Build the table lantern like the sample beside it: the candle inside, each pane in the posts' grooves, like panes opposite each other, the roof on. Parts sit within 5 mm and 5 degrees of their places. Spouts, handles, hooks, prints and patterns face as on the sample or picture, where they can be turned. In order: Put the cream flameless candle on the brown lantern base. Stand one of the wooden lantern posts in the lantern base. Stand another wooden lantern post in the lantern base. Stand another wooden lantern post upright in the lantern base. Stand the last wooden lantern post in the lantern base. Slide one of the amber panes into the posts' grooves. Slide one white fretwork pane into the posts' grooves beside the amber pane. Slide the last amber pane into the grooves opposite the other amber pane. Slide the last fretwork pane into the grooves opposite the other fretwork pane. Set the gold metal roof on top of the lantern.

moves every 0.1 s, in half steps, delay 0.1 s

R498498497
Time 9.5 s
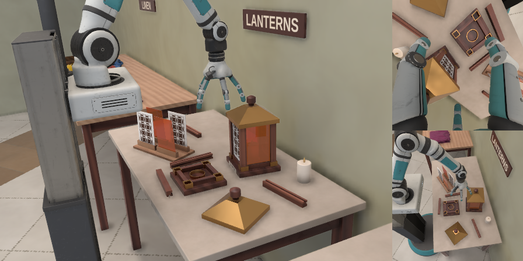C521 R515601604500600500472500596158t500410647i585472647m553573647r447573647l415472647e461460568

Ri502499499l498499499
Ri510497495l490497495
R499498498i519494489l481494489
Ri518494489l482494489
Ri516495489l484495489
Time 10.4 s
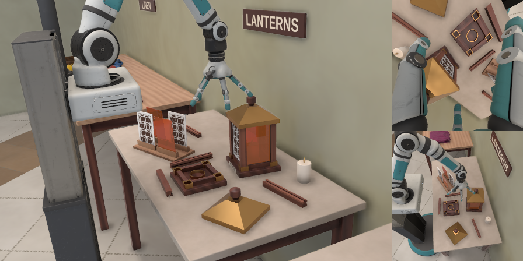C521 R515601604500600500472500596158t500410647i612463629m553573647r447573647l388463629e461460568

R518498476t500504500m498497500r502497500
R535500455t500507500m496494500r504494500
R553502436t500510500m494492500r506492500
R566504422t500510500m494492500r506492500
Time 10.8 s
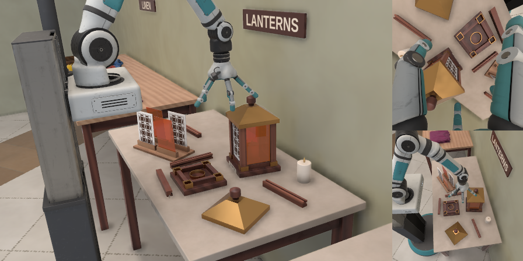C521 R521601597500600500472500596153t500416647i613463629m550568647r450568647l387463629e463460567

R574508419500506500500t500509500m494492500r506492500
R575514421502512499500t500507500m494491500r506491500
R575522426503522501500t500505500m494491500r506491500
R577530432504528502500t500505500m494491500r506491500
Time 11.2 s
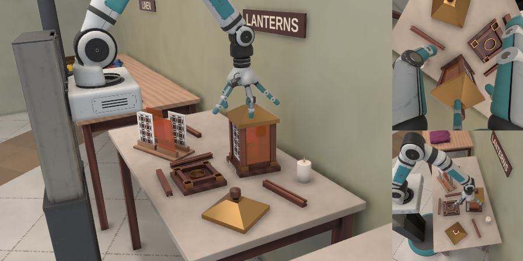C521 R537604581499600501478499598128t500427647i613463629m542558647r458558647l387463629e472464561

R577544446502528503500t500506500m493491500r506491500
R577558460502524503500t500507500m493491500r507491500
R577568478504520502500t500508500m493491500r507491500
R577572489504516499500t500508500m493491500r507491500
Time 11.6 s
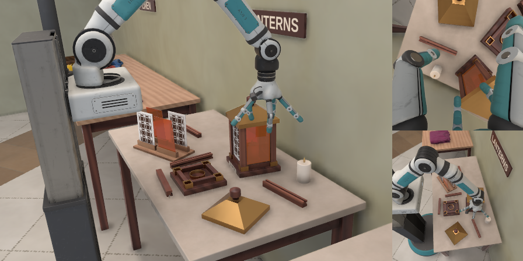C521 R554615570496600504498496600106t500434647i613463629m534547647r465547647l387463629e487475556

R575574500504512499500t500508500m494492500r506492500
R574574510506512498500t500508500m497496500r503496500
R574572518507510496500t500509500m498497500r503497500
R573570523507508493500t500510500
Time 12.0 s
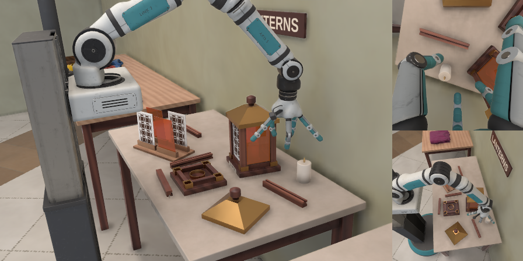C521 R569630571496600508507492599087t500443647i613463629m528539647r471539647l387463629e501495555

R573570526507508493500t500504499m497496499r503496499
R570570525507508493500t500512497i497501502m492489497r507489497l503501502
R548566518t500503500i500501500m500500499r500500499l500501500
R524558511502502496500i501500499m502503501r498503501l499500499
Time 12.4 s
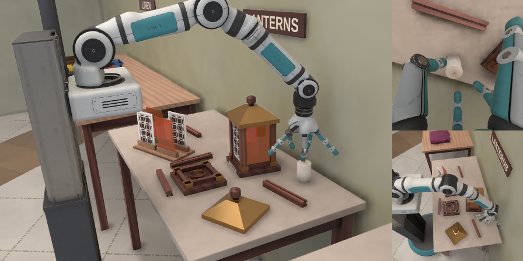C521 R587648576500599513513487598068t500456645i611464631m524533645r476533645l389464631e509517556

R508532504t500497501m504505501
R501508502
R498496501501500497500
hold
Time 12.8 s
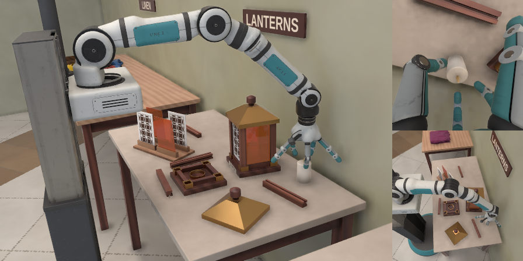C521 R589654577501599514513486598076t500454646i613464629m527537646r473537647l387464629e510527557

hold
R499498498
hold
hold
R498496497
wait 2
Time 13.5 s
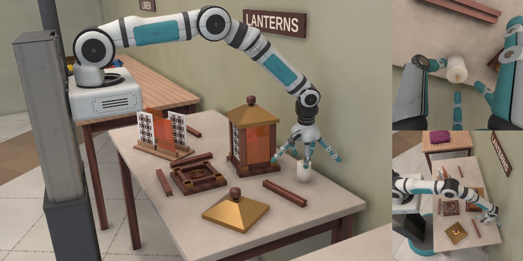C521 R589654577502599514513486598077t500454646i613464629m527537646r473537647l387464629e510526557

hold
R498520501t500503500m498498500r502496499
R499540503t500507500m496495500r504494499
R499544503t500510500m494492500r506491500
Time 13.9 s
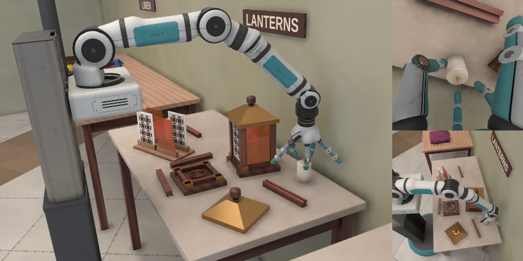C521 R589657577502599514513486598074t500455646i613464629m526536646r474536647l387464629e511528557

R498530501t500511500m493491500r507491500
R497516499t500511500m493491500r507491500
Rt500510500m493491500r506491500
Rt500503499i499500501m499498499r502497499l501500501
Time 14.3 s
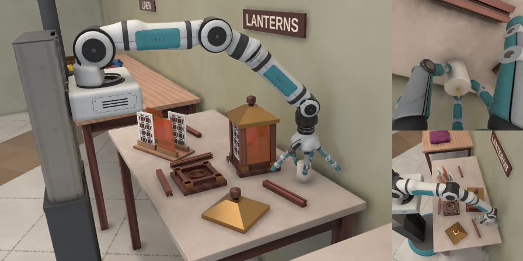C521 R589663578502599514513486598049t500468647i613464629m519527647r481527647l387464629e511535557

Rt500508496i495501505m497495497r505493496l506501505
Rt500514492i494502505m494491494r508489493l506502505
Ri494502505m493490495r508489494l506502505
Rt500516493i494502505m492489495r508487494l506502505
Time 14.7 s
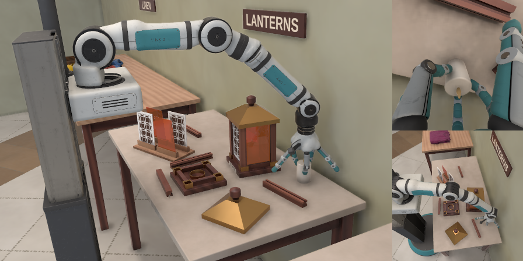C521 R589663578502599514513486598046t500469646i610464632m518525646r482526646l391464632e511535557

Ri494502505l506502505
Ri494502505l506502504
Ri494502504m492490495l506502504
Ri495501503l506502504
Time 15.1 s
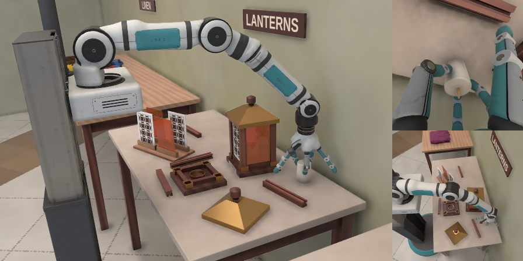C521 R589663578502599514513486598046t500469646i602467638m518525646r482525646l399467639e511535557

R497494499i497501502l507502504
Ri496501502l507502504
hold
R499498498i497501502l505502502
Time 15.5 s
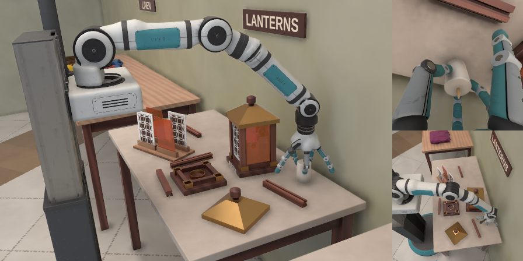C521 R589663578502599514513486598046t500470646i598468641m518525646r481525646l406469643e511534557

Ri496501502
R499488498
R499470498i498501501r509488494l501500501
R493452493500506500500i498501501
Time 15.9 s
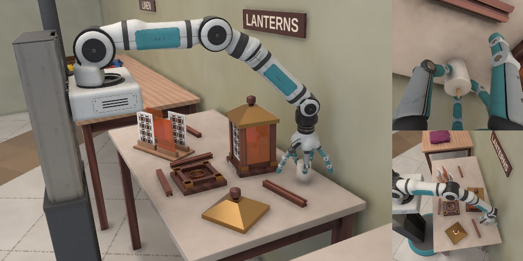C521 R589661578502599514513486598046t500470646i592470644m518525646r481525646l411471645e511534557

R480438485500516500500
R469432475497524499500
R459436465497532499500
R450442461498536501500
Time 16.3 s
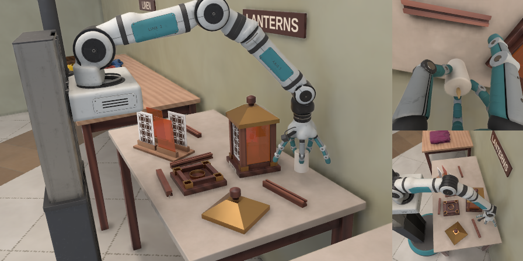C521 R585649574504599512526487596046t500470646i591470645m518525646r482525646l411471645e509518556

R446444462498536501500
R436446468498536501500
R424448476500536500500
R415452487499536498500
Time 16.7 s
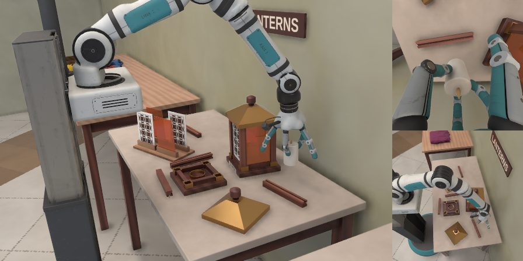C521 R572637567508599510552488585046t500470646i591470645m518525646r482525646l411471645e503499553

R407456497499536498500
R399462507500534500500
R396470514500530500500
R395480520500528500500
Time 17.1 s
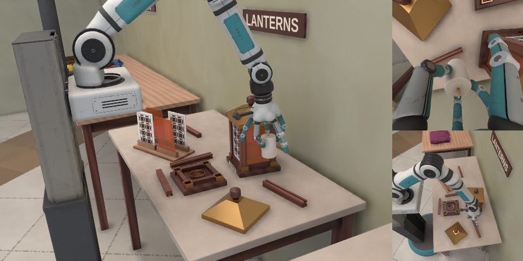C521 R554629566511599507570487570046t500470646i591470645m518525646r482525646l411471645e492481554

R397490526502528499500
R399500529503524501500
R400510533503522501500
R402518537501520502500
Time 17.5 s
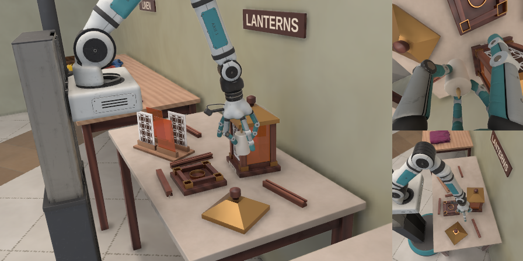C521 R532627572514599506583486554046t500470646i591470645m518525646r482525646l411471645e483472559

R405526537502518503500
R409534540504516502500
R410538541501514502500
R411536543501510502500
